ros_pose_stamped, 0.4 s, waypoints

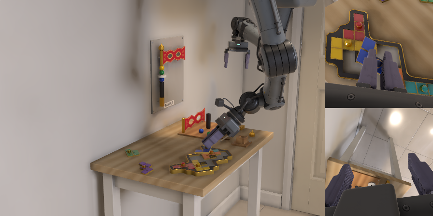R 364 -478 1007, 2 8 -100, -85 -53 -6, 94. L 174 246 836, 58 45 -68, 61 -79 0, 13. Base. Camera -472 1593 1333, 51 -83 -24, -85 -52 -1
right_pose: {position: {x: 0.3640, y: -0.4777, z: 1.0065}, orientation: {x: -0.875, y: 0.483, z: 0.012, w: 0.040}}
right_gripper: {position: 0.0940}
left_pose: {position: {x: 0.1737, y: 0.2456, z: 0.8363}, orientation: {x: -0.867, y: -0.297, z: -0.378, w: 0.129}}
left_gripper: {position: 0.0125}
base: {forward: 0.0000, left: 0.0000, turn_left: 0.000}

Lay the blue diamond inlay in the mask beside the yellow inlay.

right_pose: {position: {x: 0.3639, y: -0.4776, z: 1.0074}, orientation: {x: -0.875, y: 0.483, z: 0.012, w: 0.040}}
left_pose: {position: {x: 0.1589, y: 0.2600, z: 0.8313}, orientation: {x: -0.814, y: -0.419, z: -0.359, w: 0.181}}
left_gripper: {position: 0.0003}
base: {forward: -0.0004, left: 0.0002, turn_left: 0.000}
